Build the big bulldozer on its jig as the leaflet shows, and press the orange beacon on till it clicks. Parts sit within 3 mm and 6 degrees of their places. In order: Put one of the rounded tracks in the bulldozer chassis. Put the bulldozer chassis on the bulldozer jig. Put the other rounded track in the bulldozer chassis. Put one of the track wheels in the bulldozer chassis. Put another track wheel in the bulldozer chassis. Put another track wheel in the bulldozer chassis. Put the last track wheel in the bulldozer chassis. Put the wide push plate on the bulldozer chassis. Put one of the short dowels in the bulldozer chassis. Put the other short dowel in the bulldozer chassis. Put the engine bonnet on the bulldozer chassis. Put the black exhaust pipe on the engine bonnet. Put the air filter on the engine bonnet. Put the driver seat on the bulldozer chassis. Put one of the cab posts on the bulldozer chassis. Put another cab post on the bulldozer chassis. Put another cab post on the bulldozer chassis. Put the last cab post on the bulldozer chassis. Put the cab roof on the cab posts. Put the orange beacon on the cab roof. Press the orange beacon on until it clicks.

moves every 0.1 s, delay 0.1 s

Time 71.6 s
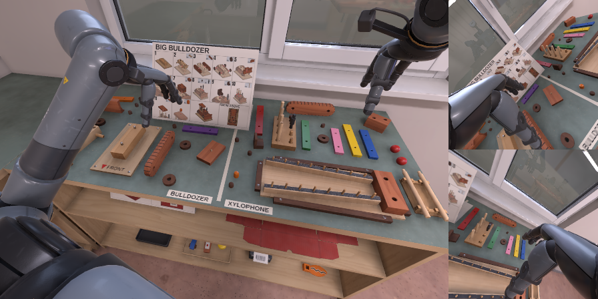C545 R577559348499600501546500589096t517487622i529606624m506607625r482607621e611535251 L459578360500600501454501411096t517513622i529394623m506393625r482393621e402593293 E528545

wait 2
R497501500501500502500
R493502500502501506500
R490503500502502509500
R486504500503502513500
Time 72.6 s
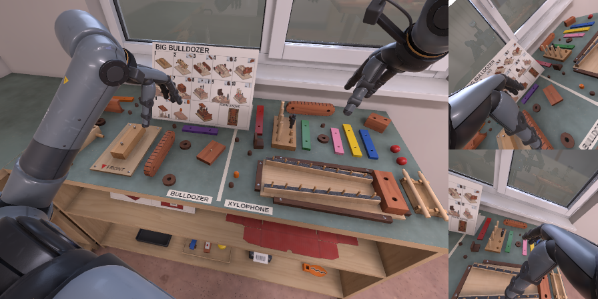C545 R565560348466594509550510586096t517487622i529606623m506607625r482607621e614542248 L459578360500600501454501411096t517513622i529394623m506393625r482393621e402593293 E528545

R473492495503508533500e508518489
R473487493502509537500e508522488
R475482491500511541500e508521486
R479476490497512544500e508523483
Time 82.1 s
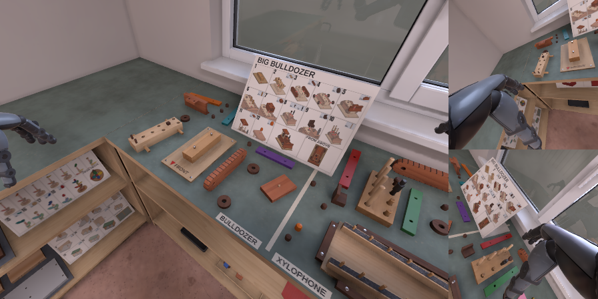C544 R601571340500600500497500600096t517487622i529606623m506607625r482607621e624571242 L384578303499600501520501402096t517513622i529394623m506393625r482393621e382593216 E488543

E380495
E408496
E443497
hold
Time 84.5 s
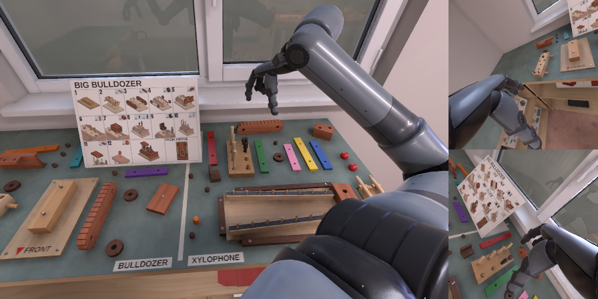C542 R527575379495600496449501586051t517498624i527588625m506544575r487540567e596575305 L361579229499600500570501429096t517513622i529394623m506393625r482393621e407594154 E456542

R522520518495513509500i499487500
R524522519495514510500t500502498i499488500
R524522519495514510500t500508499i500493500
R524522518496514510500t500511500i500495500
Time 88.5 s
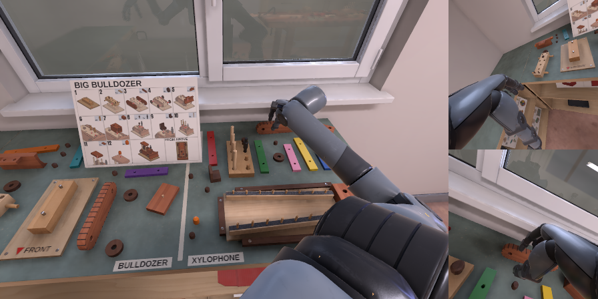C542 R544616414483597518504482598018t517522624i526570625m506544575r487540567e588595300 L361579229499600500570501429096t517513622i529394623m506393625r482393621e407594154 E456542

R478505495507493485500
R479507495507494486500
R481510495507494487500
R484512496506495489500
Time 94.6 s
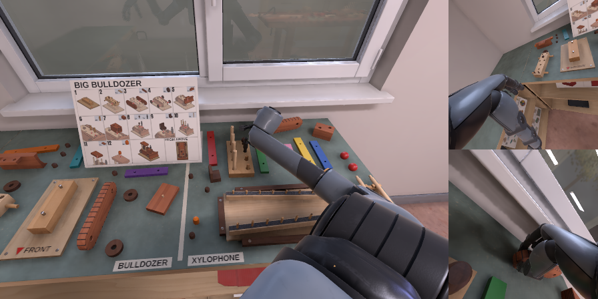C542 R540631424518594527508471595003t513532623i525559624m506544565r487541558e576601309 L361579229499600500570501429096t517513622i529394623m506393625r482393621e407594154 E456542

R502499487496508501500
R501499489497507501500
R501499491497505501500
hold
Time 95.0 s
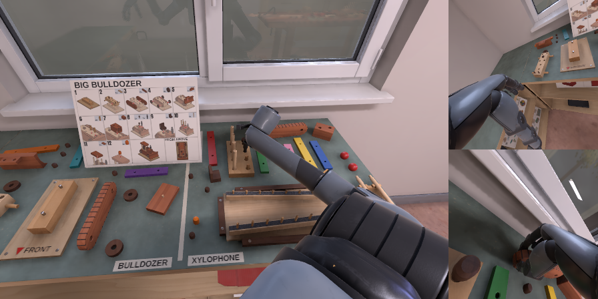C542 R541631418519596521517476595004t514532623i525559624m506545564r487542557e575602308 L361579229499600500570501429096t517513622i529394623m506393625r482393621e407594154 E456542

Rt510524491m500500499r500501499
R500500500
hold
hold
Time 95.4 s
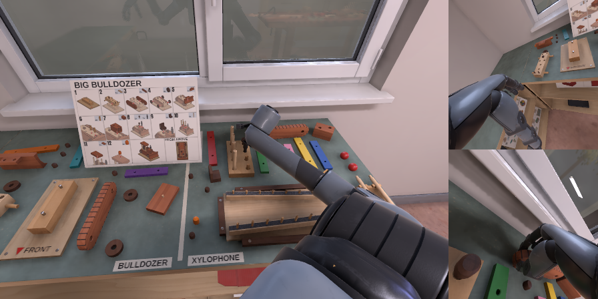C542 R541631418519596520518477596004t515531623i525559624m506545563r486543556e575602308 L361579229499600500570501429096t517513622i529394623m506393625r482393621e407594154 E456542

R500500499500502500500
R500500499500503500500
R500500499500504500500
R500499499500504500500t507519494i498483493
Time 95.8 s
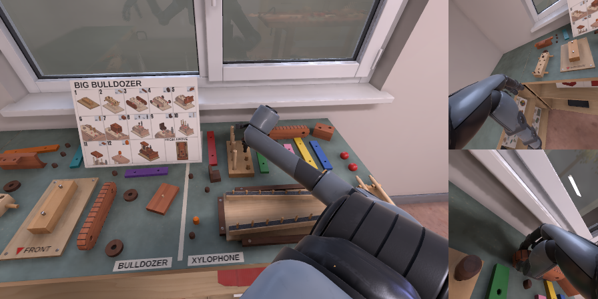C542 R541631418520596520521476595004t515531623i525559624m506545563r486543556e574603309 L361579229499600500570501429096t517513622i529394623m506393625r482393621e407594154 E456542

R500500499t502507498i499494498
R500500499t500499500i500501500
Rt500499500
Rt500499500i500502500
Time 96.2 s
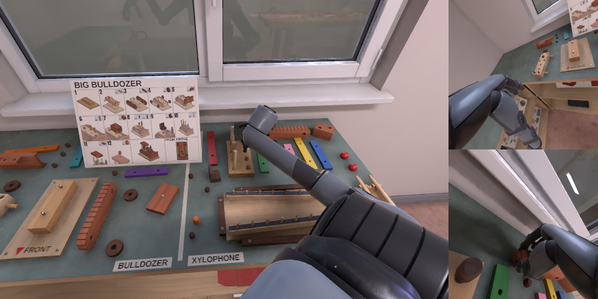C542 R541631417520596519523476594007t514529623i525561624m506545563r486543556e574603309 L361579229499600500570501429096t517513622i529394623m506393625r482393621e407594154 E456542

Rt500498500i500502500
Rt501494500i501506500m500500502r500499502
Rt502493500i501508500m500500506r500499505
Rt502495500i501506500m500500507r500499505
Rt501498500m500500506r500499505
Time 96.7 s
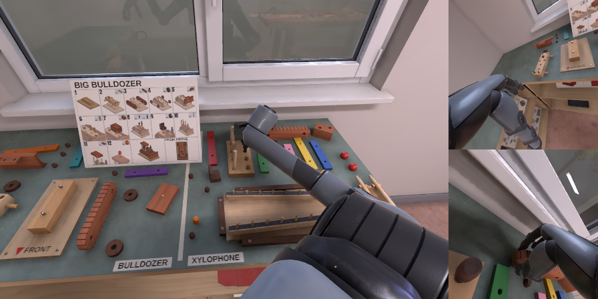C542 R541631417520596519523476594016t516523623i525568624m506544567r487542559e574603309 L361579229499600500570501429096t517513622i529394623m506393625r482393621e407594154 E456542

Rt501500500m500500505r500499505
Rm500499505r500499505
hold
Rm500500502
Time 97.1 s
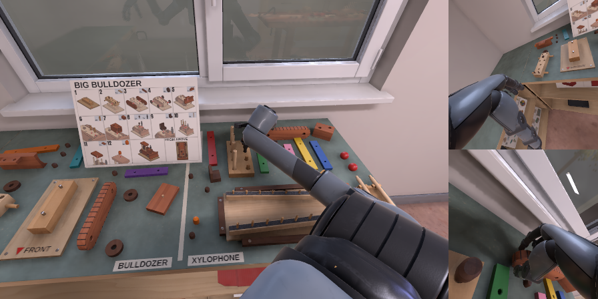C542 R541631417520596519523476594017t517522623i526569624m506544574r487541565e574603309 L361579229499600500570501429096t517513622i529394623m506393625r482393621e407594154 E456542

hold
R500499500
R500493500
R500486500
R500481500
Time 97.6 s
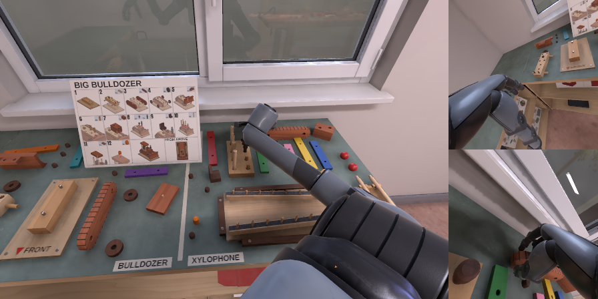C542 R541628417520596519523476594018t517523623i526569624m506544575r487541566e574602309 L361579229499600500570501429096t517513622i529394623m506393625r482393621e407594154 E456542

R501478500
R505481499499497501500
R511485497497494503500
R520489495494491505500
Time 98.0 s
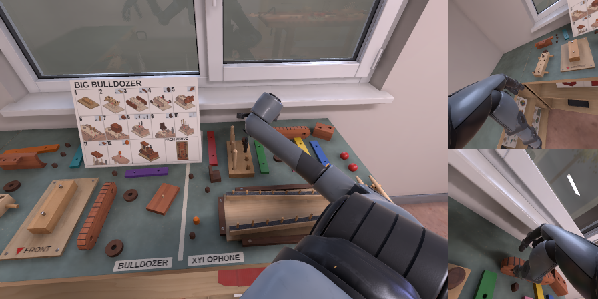C542 R543620417517597518519479596018t517523623i526569624m506544575r487541566e577600309 L361579229499600500570501429096t517513622i529394623m506393625r482393621e407594154 E456542

R526489495493489506500e521488490
R529489494492487506500
R529489494491486506500
R527490494492488505500
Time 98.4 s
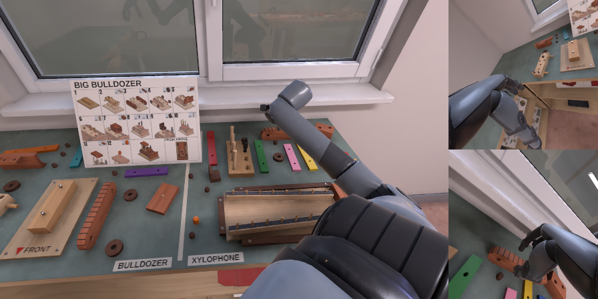C542 R554615414505600508502492600018t517523623i526569624m506544575r487541566e585595305 L361579229499600500570501429096t517513622i529394623m506393625r482393621e407594154 E456542

R522491495493490504500
R515493497495492503500
R510496498497495502500
R505499499
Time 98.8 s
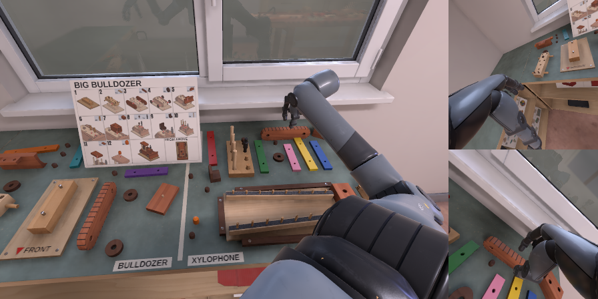C542 R562613412500600501489499599018t517523623i526569624m506544575r487541566e588592305 L361579229499600500570501429096t517513622i529394623m506393625r482393621e407594154 E456542

hold
R500500500
hold
Ri500501501
Rt500497501i500506502m500500504r500499501
Rt500486502i502517503m500503521r500498514
Rt500475501i502525501m500525542r500513541
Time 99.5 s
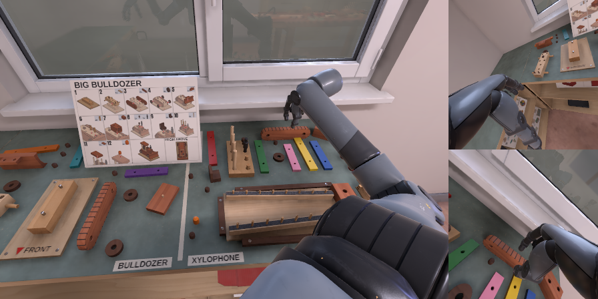C542 R562612412500600501489499599021t517521624i526573626m506544577r487540567e588591305 L361579229499600500570501429096t517513622i529394623m506393625r482393621e407594154 E456542

Rt500471498i503530497m500549543r497544553
Rt500477496m500558528r495561541
Rt500486497r496551516
Rm500521501r498524501
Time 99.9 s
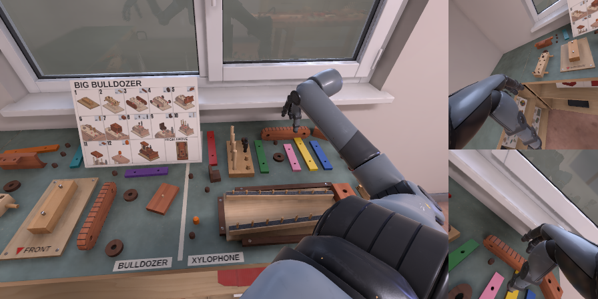C542 R562612412500600501489499599092t517491623i529604624m506594625r484586624e588591305 L361579229499600500570501429096t517513622i529394623m506393625r482393621e407594154 E456542

Rr499514497
Rt500509502i500498501m500497500r500503498
Rt500512502i499493501m500490500r500496499
Rt500511501i499489501m500489500r501489500
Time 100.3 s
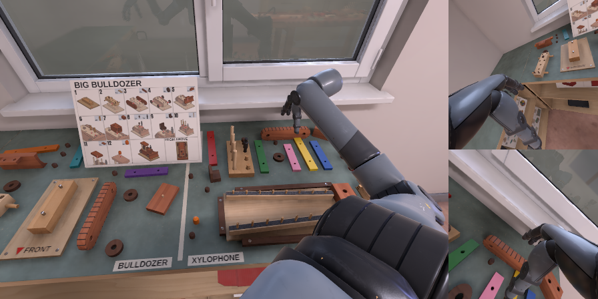C542 R562612412500600501489499599096t517491623i529605624m506604625r482603621e588591305 L361579229499600500570501429096t517513622i529394623m506393625r482393621e407594154 E456542

Rt500511500i499488500m500489500r501488500
Rt500511500i499489500m500488500r501489500
Rt500513500i499488500m500488500r501489500
Rt500514500i499488500m500488500r501488500
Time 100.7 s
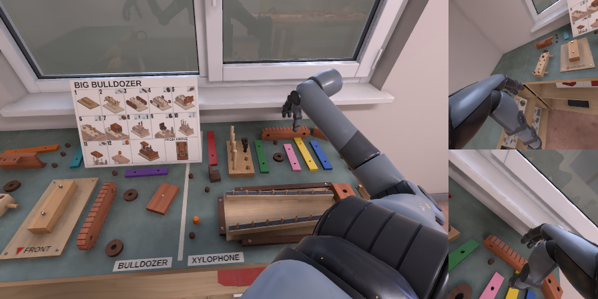C542 R562612412500600501489499599067t517505624i527590625m506589625r484589621e588591305 L361579229499600500570501429096t517513622i529394623m506393625r482393621e407594154 E456542

Rt500512500i499489500m500488500r501488500
Rt500510500i499488500m500489500r501489500
Rt500503500i500497500m500498500r500495500
Rt500498500i500499500m500498500
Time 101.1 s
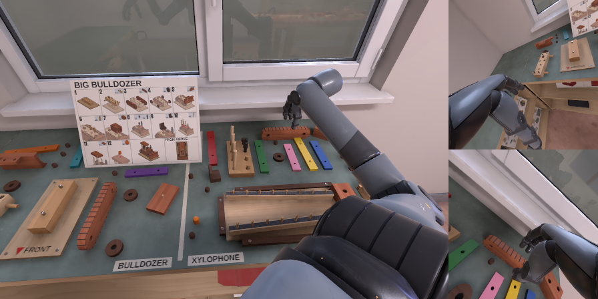C542 R562612412500600501489499599039t517519624i526575625m506575625r485575621e588591305 L361579229499600500570501429096t517513622i529394623m506393625r482393621e407594154 E456542

Rt500502500i500498500m500498500r500498500
Rt501507499i499493499m500496499
Rt500501500i500498500m500498500
Rt500504499i500497499m500498499
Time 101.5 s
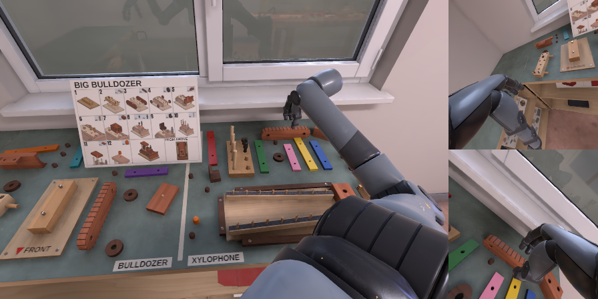C542 R562612412500600501489499599033t517522623i526571624m506573624r485572621e588591305 L361579229499600500570501429096t517513622i529394623m506393625r482393621e407594154 E456542

Rt500499500i500501500m500499500
hold
R499501506499501500500
R498503513499502500500
R498505515500503500500
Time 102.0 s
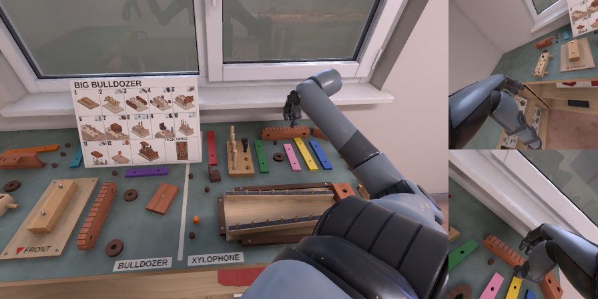C542 R562613414500600500490500600033t517522623i526572624m506572624r485572621e587591307 L361579229499600500570501429096t517513622i529394623m506393625r482393621e407594154 E456542

R498505514501503500500
R499502509
hold
hold
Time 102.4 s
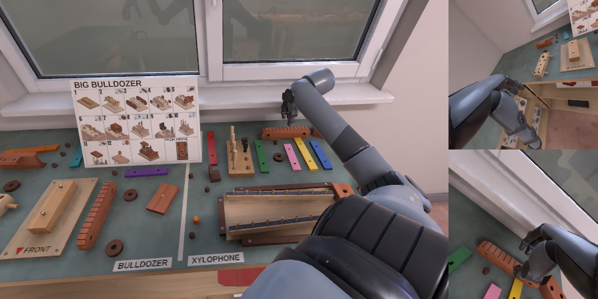C542 R561614419500600500493500600033t517522623i526572624m506572624r485572621e585590310 L361579229499600500570501429096t517513622i529394623m506393625r482393621e407594154 E456542

hold
hold
R499508500
R499516500
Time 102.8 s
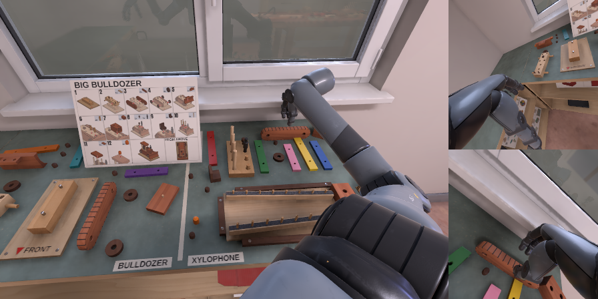C542 R561615419500600501493499600033t517522623i526572624m506572624r485572621e585591310 L361579229499600500570501429096t517513622i529394623m506393625r482393621e407594154 E456542

R499523500499500499500
R500526500t500502500i500498500m500498500r500498500
R500521500500500500500t500503500i500499500m500499500
R500513500t501511498i500494499m500497499
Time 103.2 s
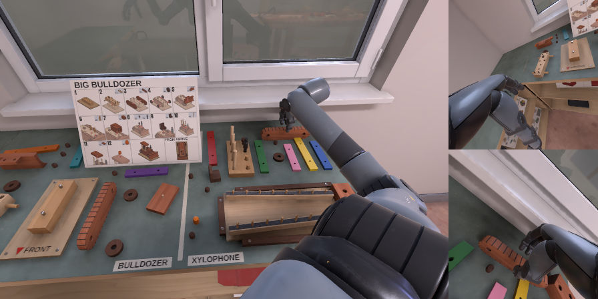C542 R561625419501600499493501600032t517523623i526571624m506571624r485571621e584594308 L361579229499600500570501429096t517513622i529394623m506393625r482393621e407594154 E456542

R500507499t500501500i500500501m500500501
Rt500507499i500496500m500497500
Rt499495501i500501500m500500501
Rt499499501i500497500m500497500r500497500
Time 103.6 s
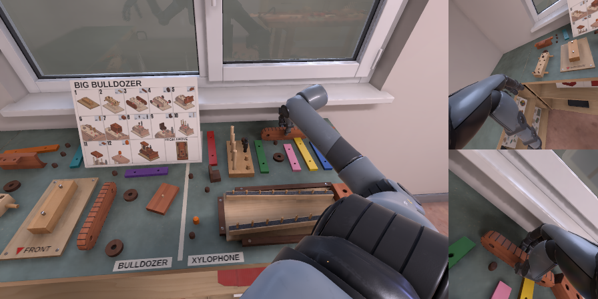C542 R561627419500600500493500600023t517529623i525568624m506568625r485570621e583594308 L361579229499600500570501429096t517513622i529394623m506393625r482393621e407594154 E456542

Rt499501501i500496500m500495500r500495500
Rr500494500
Rt500504500i500495500m500495500r501494500
Rt500504500i500496500m500495500r501494500
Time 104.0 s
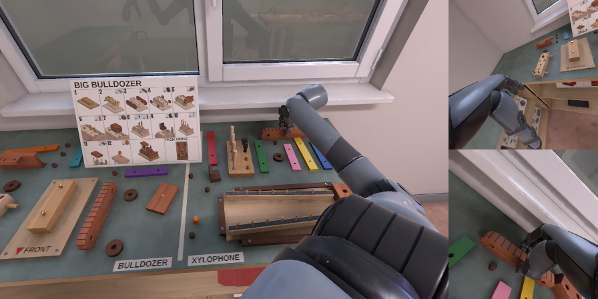C542 R561627419500600500493500600018t516529624i525564625m506564625r486564621e583594308 L361579229499600500570501429096t517513622i529394623m506393625r482393621e407594154 E456542

Rt500504500i500496500m500497500r501494500
Rt501506498i500498499m500499499r500498499
Rt502519494i499492497m500496498r500496499
Rt504530488i499486494m500493496r500495498
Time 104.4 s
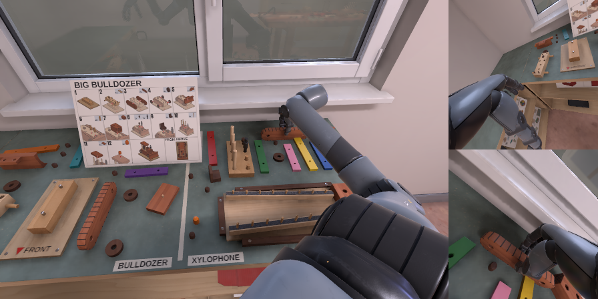C542 R561627419500600500493500600015t517531623i525562624m506562625r486562621e583594308 L361579229499600500570501429096t517513622i529394623m506393625r482393621e407594154 E456542

Rt504531487i499484494m500491496
Ri499483494m500490496
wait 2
Rr500494498
hold
R500498500
R500493500
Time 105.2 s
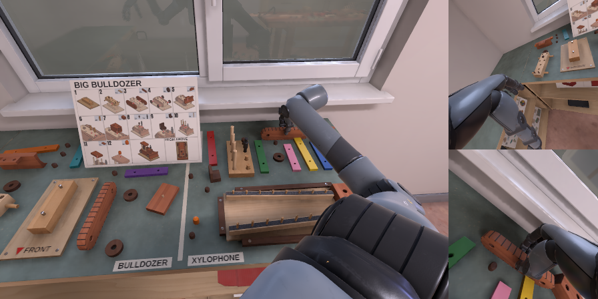C542 R561627419500600500493500600013t517532623i525562624m506562624r486561621e583594308 L361579229499600500570501429096t517513622i529394623m506393625r482393621e407594154 E456542

R500487499
R500480498
R499476495
R497476486
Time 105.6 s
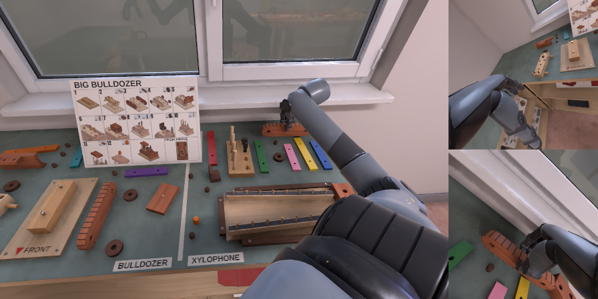C542 R560620418500600500493500600013t517532623i525562625m506562624r486561621e585592308 L361579229499600500570501429096t517513622i529394623m506393625r482393621e407594154 E456542

R495478475
R493479464
R491479457e514503474
R490479454e513503473
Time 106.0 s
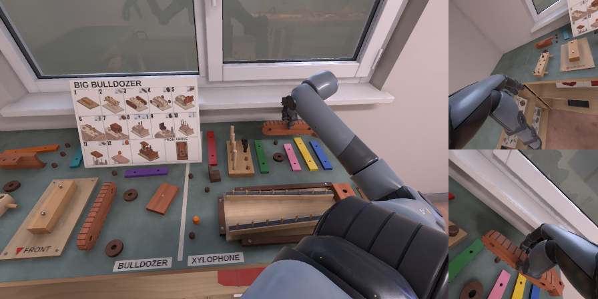C542 R558610403500600501493500600013t517532623i525562625m506562624r486561621e590594299 L361579229499600500570501429096t517513622i529394623m506393625r482393621e407594154 E456542

R490480453e511505473
R491481454e508505475
R491481456e507504477
R492482460
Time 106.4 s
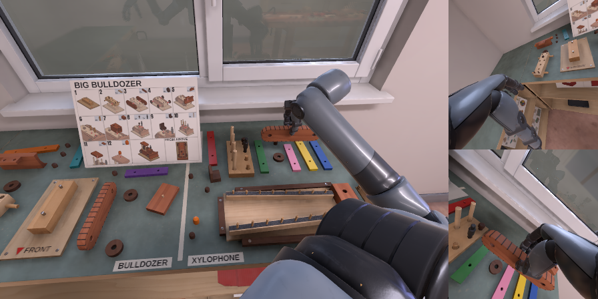C542 R554602383500600501493499600013t517532623i525562625m506562624r486561621e594596288 L361579229499600500570501429096t517513622i529394623m506393625r482393621e407594154 E456542

R493485467
R495490476
R497494485
R499497493
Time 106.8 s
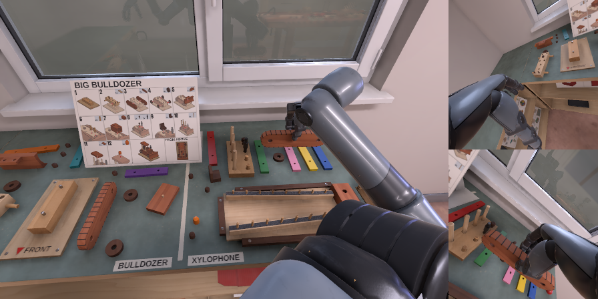C542 R551597372501600500493500600013t517532623i525562625m506562624r486561621e595597283 L361579229499600500570501429096t517513622i529394623m506393625r482393621e407594154 E456542

hold
hold
hold
R500499500
R500495500e500495500 L500495500e500495500
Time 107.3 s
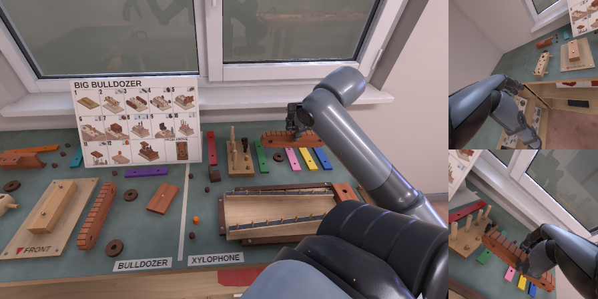C542 R551597372500600500493500600013t517532623i525562625m506562624r486561621e595597283 L361579229499600500570501429096t517513622i529394623m506393625r482393621e407594154 E456542

R500487500e500487499 L500488500e500488500
R500480500e501480500 L500480500e500481500
R500475500e501478502 L500475499e498477501
R500473500e500478503 L500473499e497476501
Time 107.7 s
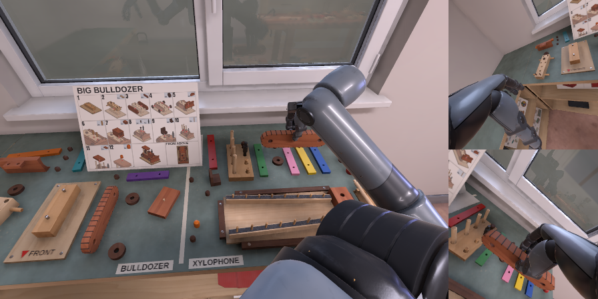C542 R551596372501600500493500600013t517532623i525562625m506562624r486561621e595596283 L361578229499600500570501429096t517513622i529394623m506393625r482393621e406594154 E456542

R500476500e500479501 L500477500e499478500
R500479500e500479499 L500480500e500479500
R500479500t502529488i499482493e500479499 L500480500e501480500
R500482499e500480497 L500483500e503481499
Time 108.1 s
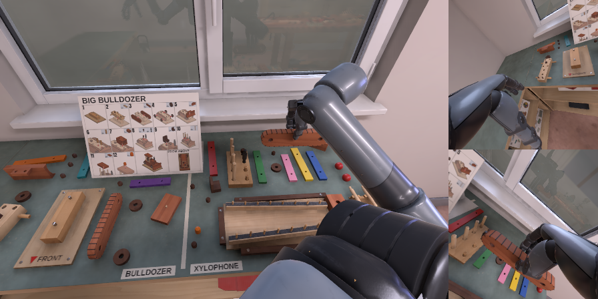C542 R551595372501600500493500600013t517532623i525562625m506562624r486561621e595596284 L361577229499600500570501429096t517513622i529394623m506393625r482393621e406593154 E456542

R500490499e500486496 L500490500e503487498
Re500495497
R500499500
hold
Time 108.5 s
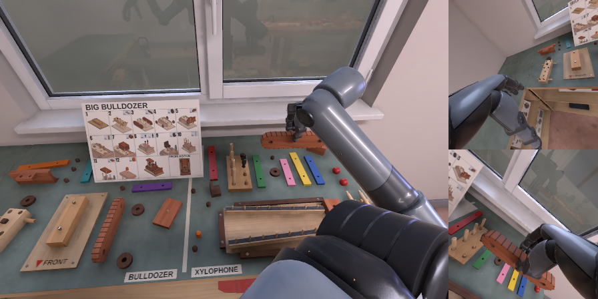C542 R551597372500600500493500600013t517532623i525562625m506562624r486561621e595597283 L361579229499600500570501429096t517513622i529394623m506393625r482393621e407594154 E456542

hold
hold
B500500503
B500500510
B500500521
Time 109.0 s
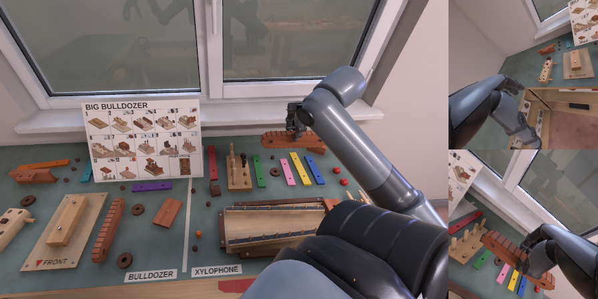C542 R551597372500600500493500600013t517532623i525562625m506562624r486561621e594597283 L361579229499600500570501429096t517513622i529394623m506393625r482393621e407594153 E456542

R498499500 L499500499 B500500532
R498499500 L499500498 B500500542
B500500551
B500500558
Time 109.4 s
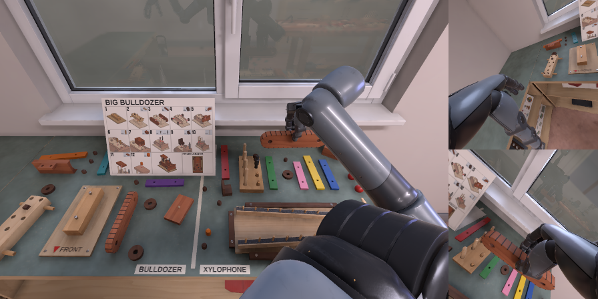C542 R551597372500600500493500600013t517532623i525562625m506562624r486561621e593597285 L360579228499600500570501429096t517513622i529394623m506393625r482393621e408594152 E456542

R499499500 L500500499 B500500565
B500500570
L500500499 B500500575
B500500578
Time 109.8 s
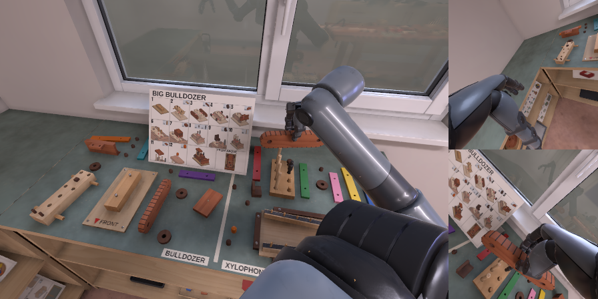C542 R551597372500600500493500600013t517532623i525562625m506562624r486561621e593597286 L360579228499600500570501429096t517513622i529394623m506393625r482393621e409594151 E456542

B500500579
B500500579
B500500578
B500500575
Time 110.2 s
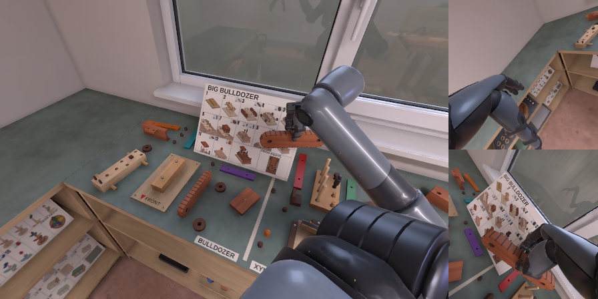C542 R551597372501600500493500600013t517532623i525562625m506562624r486561621e593597286 L361579228499600500570501429096t517513622i529394623m506393625r482393621e409594151 E456542

B500500570
B500500564
B500500557
B500500549
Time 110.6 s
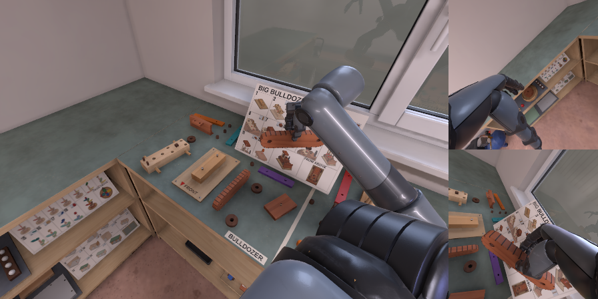C542 R551597372501600500493500600013t517532623i525562625m506562624r486561621e593597285 L361579228499600500570501429096t517513622i529394623m506393625r482393621e409594152 E456542

B500500540
R501500500 L500500501 B500500530
B500500520
R502500499 L501499501 B500500509
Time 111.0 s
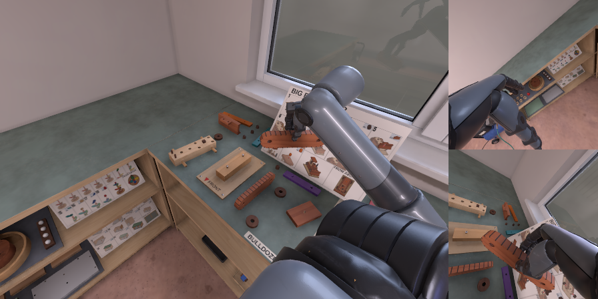C542 R551597372501600500493500600013t517532623i525562625m506562624r486561621e594597284 L360579228499600500570501429096t517513622i529394623m506393625r482393621e407594153 E456542

L501499501 B504500502
B513500499
B524500499
R497501503500500500500 B535500499
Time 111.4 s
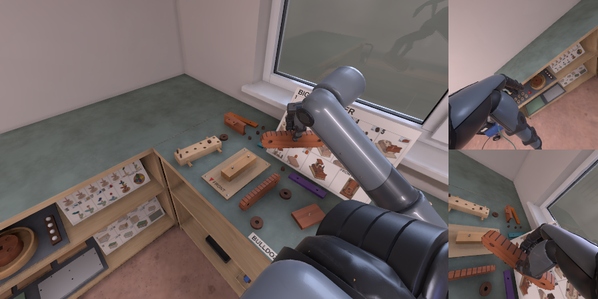C542 R551597372500600500493500600013t517532623i525562625m506562624r486561621e592597285 L360579229499600501570501429096t517513622i529394623m506393625r482393621e404594156 E456542

B545500500
B553500500
B559500500
B563500500
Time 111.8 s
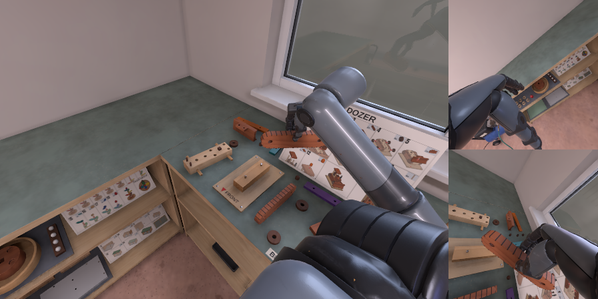C542 R551597372500600500493500600013t517532623i525562625m506562624r486561621e592597285 L361579229499600500570501429096t517513622i529394623m506393625r482393621e404594157 E456542

B564500500
B564500500
B561500500
B556500500
